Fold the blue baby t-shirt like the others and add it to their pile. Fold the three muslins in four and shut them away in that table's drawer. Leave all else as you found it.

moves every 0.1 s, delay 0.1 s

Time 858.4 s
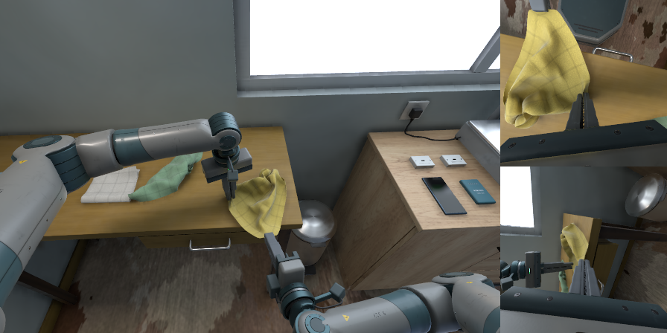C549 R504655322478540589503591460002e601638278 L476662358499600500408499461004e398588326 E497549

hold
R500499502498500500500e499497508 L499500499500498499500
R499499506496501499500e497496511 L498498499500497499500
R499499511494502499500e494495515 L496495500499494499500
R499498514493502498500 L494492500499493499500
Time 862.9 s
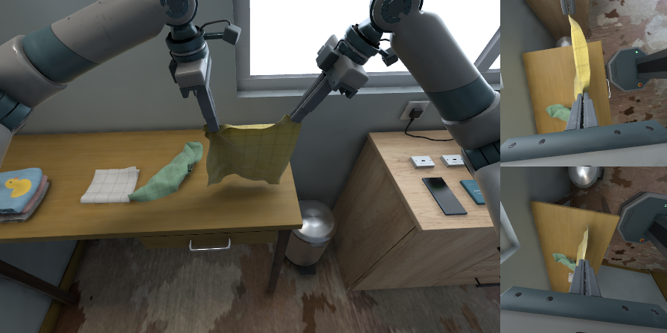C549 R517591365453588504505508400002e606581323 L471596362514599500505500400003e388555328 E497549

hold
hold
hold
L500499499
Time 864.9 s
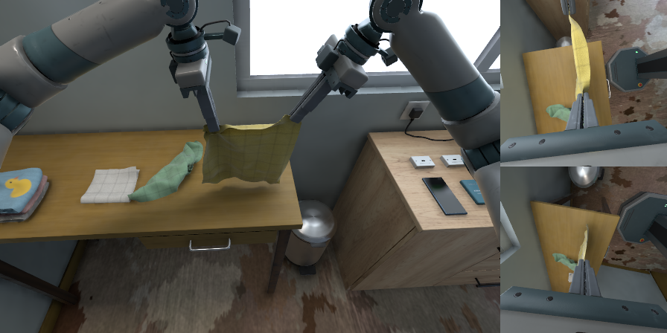C549 R517591365453588504505508400002e606581323 L471596362514599500505500400003e388555328 E497549

R504499490501500498500e509492497 L501499492502502500500
R506499485e515487494 L502499487502503501500
R507498481501500498500 L502499484503505501500
R508499478501500498500 L503499481503506502500
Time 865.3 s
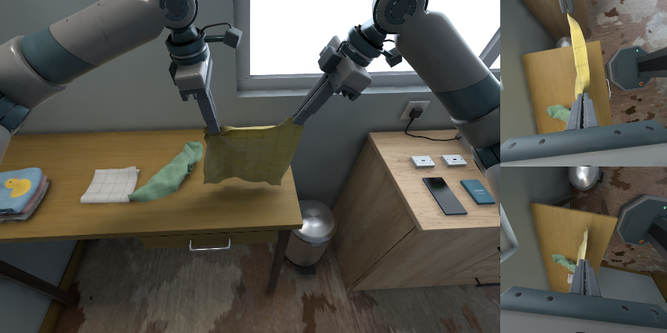C549 R519591362455589505505509400002e609578322 L471596360513599502502502400003e387555328 E497549

R508499476502500497500 L503500479503507502500
R509500473503500496500 L503500477503508502500
R509499470503500495500 L503500475504509502500
R508499468503500495500 L503500472505509502500e496490499
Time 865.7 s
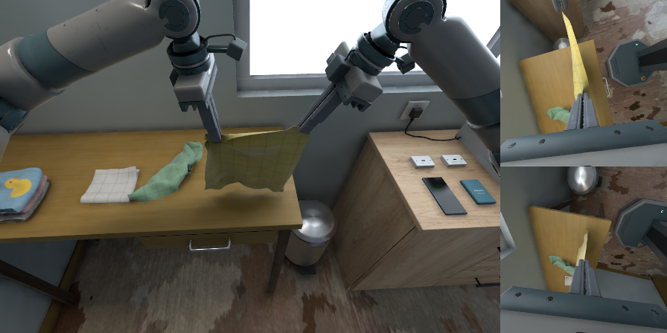C549 R522591354457590508505512401002e614576319 L472596353511599505493506400003e387555327 E497549

R507499466503501495500 L503500470505510502500e493482497
R505502463502501495500 L502501469505509502500e493483497
R504505461502501495500 L501502468504508502500
R502511461502500495500 L501506465503505501500
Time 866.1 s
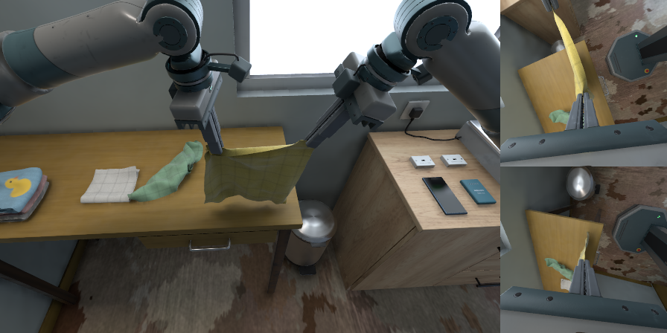C549 R524591343462592512505515401002e618575317 L474597343510599510482512402004e385550327 E497549

R502516464502500495500 L501510463
R501521471501500495500 L501516464502501500500
R501524480500501496500e504503495 L500520468
R501530490499501496500e505502494 L500524476
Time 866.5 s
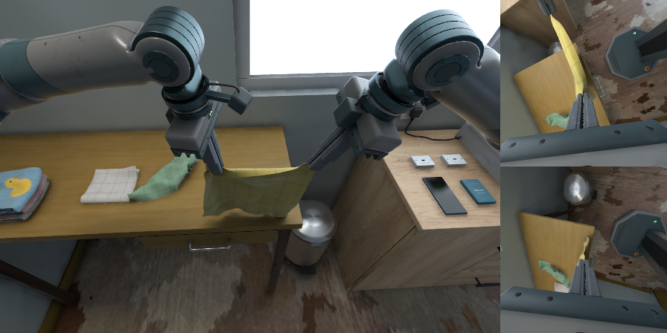C549 R524597332467593515505517402002e619576315 L474600332510599513479515403004e385550327 E497549

R501534498498501496500e504506494 L500527486
R500534504496500496500 L499531494498500500500
R499530510495500497500 L499533501497500500500
R498524518495500498500 L498531507496500500500
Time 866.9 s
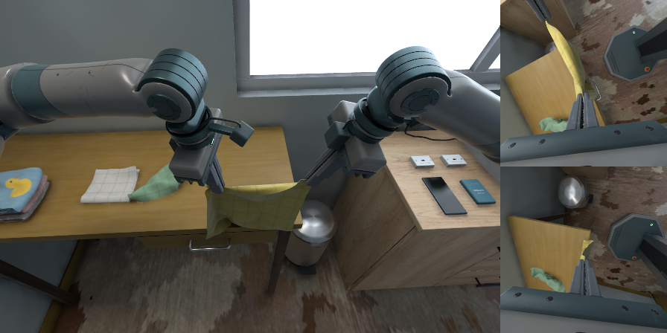C549 R525608331471595512505514401002e620578313 L474610328510599513479515403003e385556327 E497549

R498520525495500498500 L498526512496500500500
R499518532495500498500 L498521520496500500500
R499517535495500498500 L498518527496500500500
R499518534495501498500 L497517531496500500500
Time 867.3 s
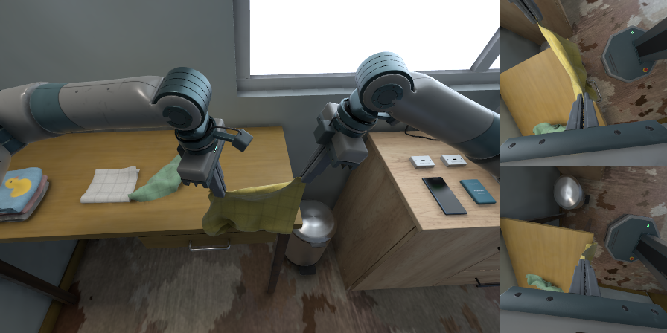C549 R524616340473596505506507400002e618582314 L474619332510599508479509403003e384563326 E497549

R498518533494501499500 L497517533496500500500
R498519530494501499500 L497518531496500500500
R499520529493500499500 L497519529495500500500
R499520529493500499500 L497519528495499499500
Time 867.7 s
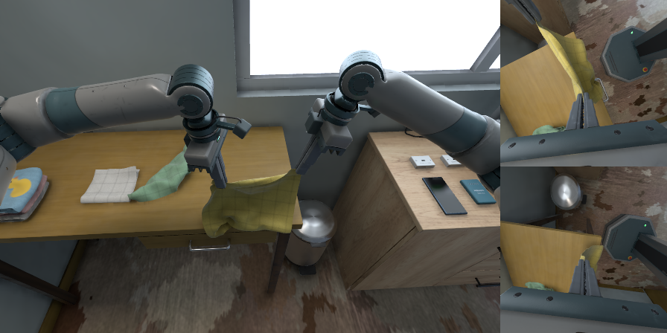C549 R524622351474597497505499400002e613584317 L474626343510599502479504402003e384567325 E497549

R499520529493500499500 L497519527495499499500
R499520529493500499500 L497520527495500500500
R498521528493500499500 L498520527495500500500
R499521528493501499500 L498520528495500500500
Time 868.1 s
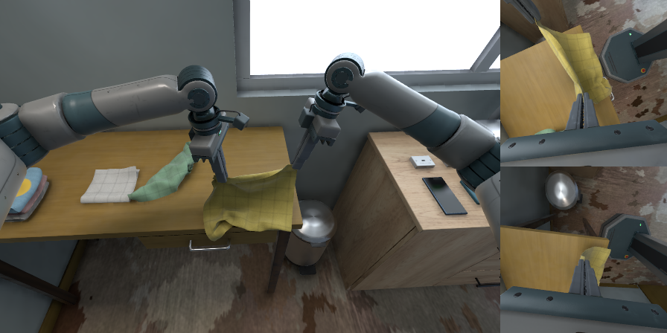C549 R523630362475596488506489401002e607586320 L473633353510599495479497402003e387571325 E497549

R499520529493501499500 L498520528495500500500
R499520529493500499500 L498520527495500499500
R499520528493500499500 L497519527495500499500
R499520527494500499500 L498518526495500500500
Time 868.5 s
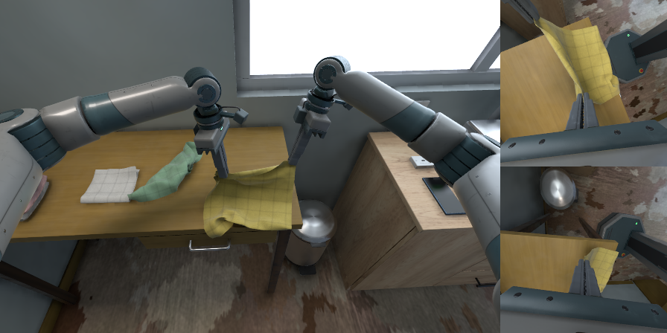C549 R523637372475594479505479402002e599588325 L473640362511599488479490403003e391575327 E497549

R498518526494500499500 L498517525495500500500
R499516524495500499500 L498516523495500500500
R499514521495501499500 L498515521496500500500
R499513518496501499500 L498512518497500500500
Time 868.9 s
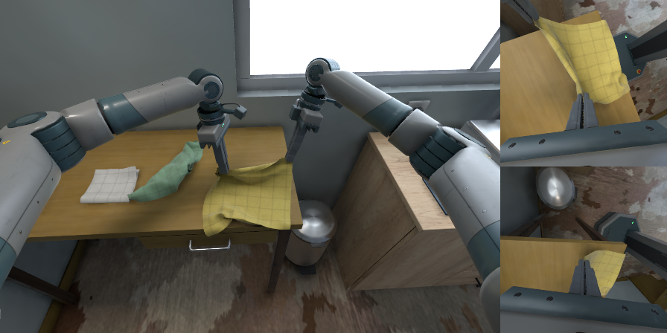C549 R522644381475592471505471404002e589588329 L472647371511597481479483404003e398577328 E497549

R499512516497500499500 L498510516497500500500
R499509513497500499500 L499508513
R500507510498500499500 L499506510498500500500
R500504506 L499504506
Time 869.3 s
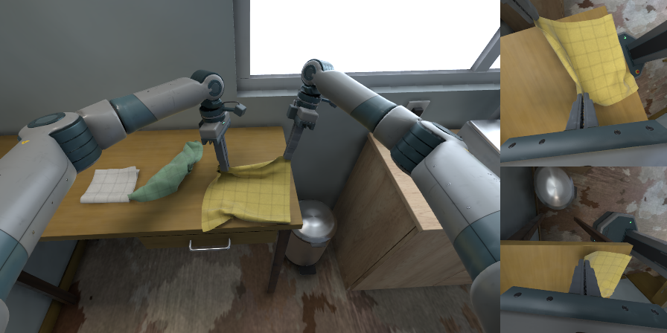C549 R522648386475591466505466406002e580587333 L472651376512597477479480404003e405579330 E497549

hold
hold
hold
hold
L499502502498499501500
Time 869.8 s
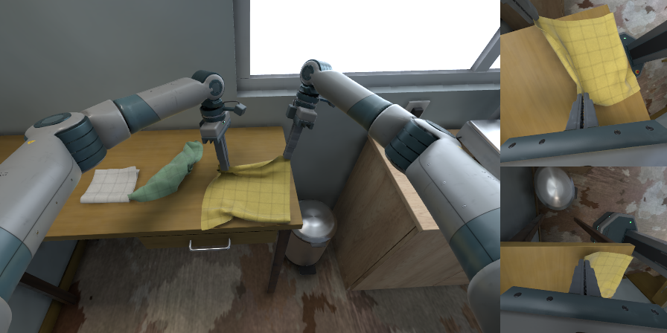C549 R522649388476591466505466406002e577586334 L472652378512596476479479405003e407579330 E497549

L499506504497498502500
L499509506495497502500
L498511507494497502500
L498512508493497502500
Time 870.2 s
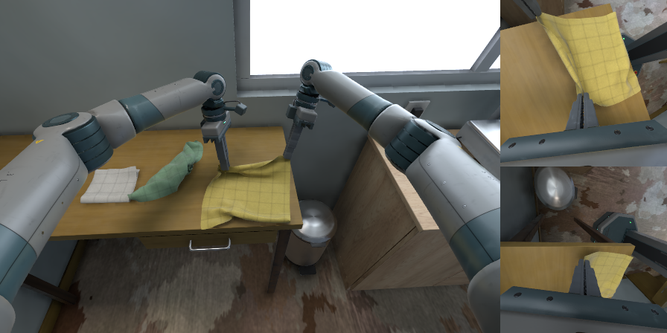C549 R522649388476591466505466406002e577586334 L472654379511596473481476405003e411580331 E497549

L498512509493497503500
L498511508494497503500
L498509507495497503519
L498505507
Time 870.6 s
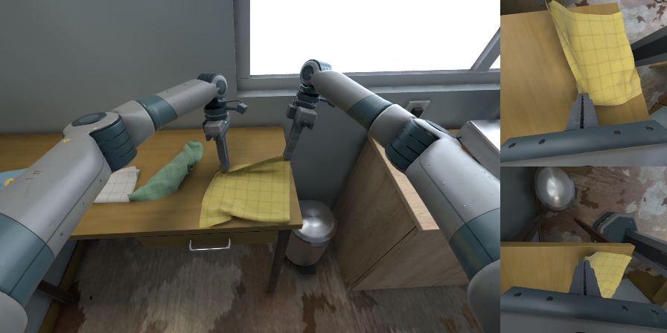C549 R522649388476591466505466406002e577586334 L471658383510593465485467407003e423581333 E497549

L499500508499499501508
L498491510
L497483510
L494474509
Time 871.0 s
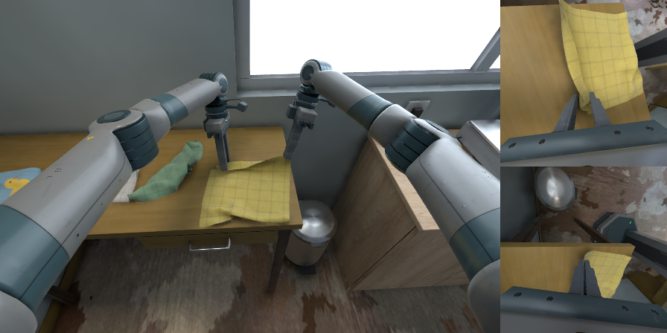C549 R522649388476591466505466406002e577586334 L471659386509592462487464408030e433579333 E497549

L492469507501500501500
L491473503504499502500
L492481498507498503503e461491502
L491487494509497503500
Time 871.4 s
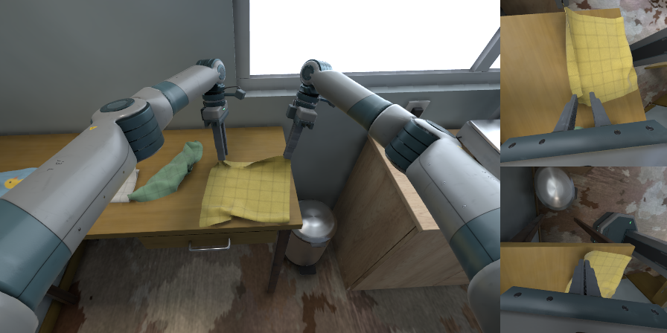C549 R522649388476591466505466406002e576586334 L469650390508593464488465407030e434574334 E497549

L490489492511495504500
L489487492514494505500
L489485492516493505500
L489485491516494505500
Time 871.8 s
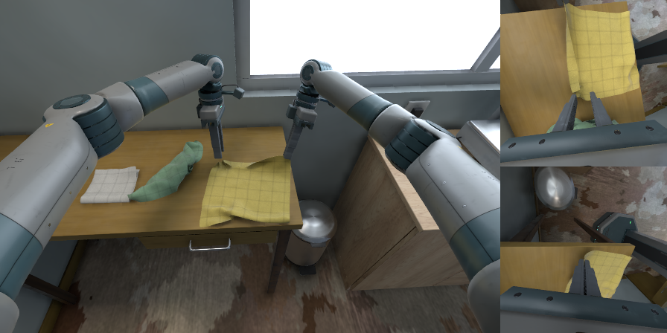C549 R522649388476591466505466406002e577586334 L466646389504597477494477403033e415572334 E497549

L492488492512495504500
hold
hold
hold
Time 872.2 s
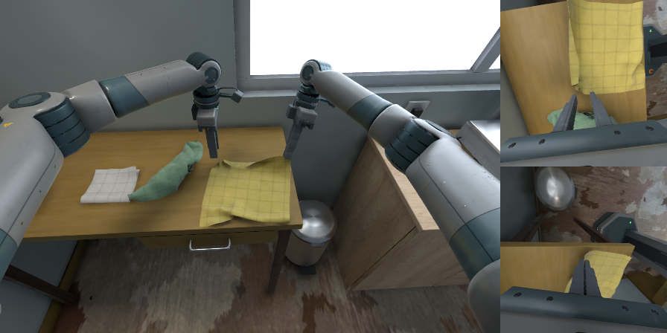C549 R522649388476591466505466406002e577586334 L463642387500600493501493400033e403569332 E497549

hold
hold
hold
hold
hold
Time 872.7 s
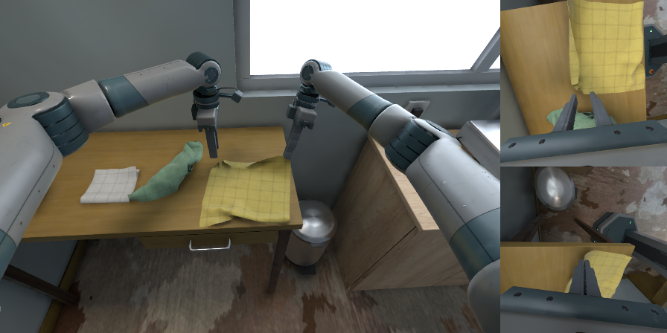C549 R522649388476591466505466406002e577586334 L463642387500600493501493400033e402569331 E497549

hold
L499505495502502500500
L497512492503504500500
L496520489504506500500
L497524489504508500500
L498527490504508500500
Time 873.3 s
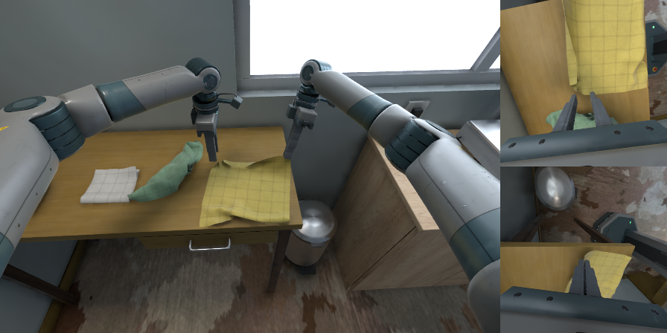C549 R522649388476591466505466406002e577586334 L462646385500600495498495400033e400571330 E497549

L499527492504506500500
L500526493
L500522495501502500500
L500517497
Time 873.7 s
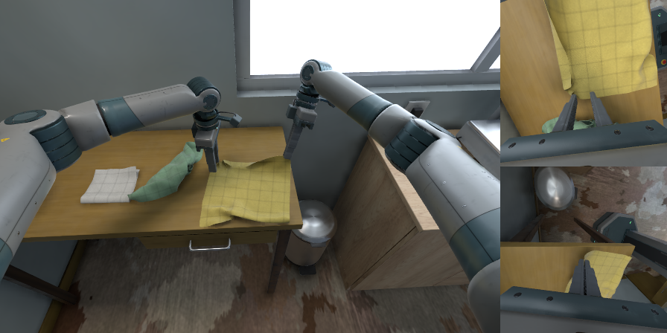C549 R522649388476591466505466406002e577586334 L462655382499600500490500400033e397577328 E497549

L500513498e504504500
L500510499e504504500
L500508499e504504500
L500505499
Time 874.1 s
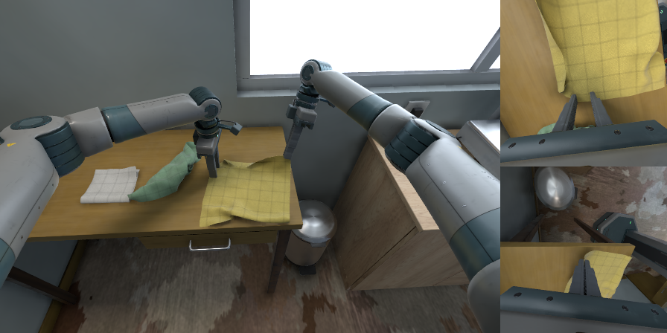C549 R522649388476591466505466406002e577586334 L462661382499600500489500401033e398579328 E497549

L500502499500500500493
L500501498
L499501498500500500490
L499501497
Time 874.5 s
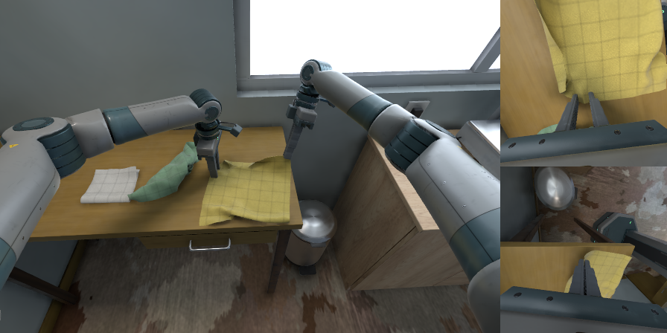C549 R522649388476591466505466406002e577586334 L462662382500600500489500401026e398580328 E497549

L499501496500500500497
hold
L499501496500500500497
hold
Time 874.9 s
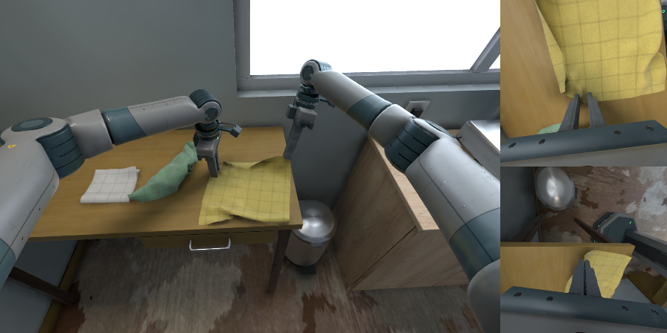C549 R522649388476591466505466406002e577586334 L462662382500600500489500401018e397580328 E497549

L499500497500500500495
L499500497
L499500497499500500495
L499500496499500500495
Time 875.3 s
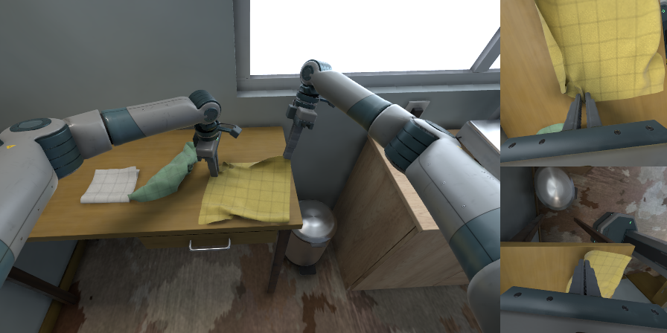C549 R522649388476591466505466406002e577586334 L462662381500600500489500401010e397580327 E497549

L499500496
L500500496
hold
hold
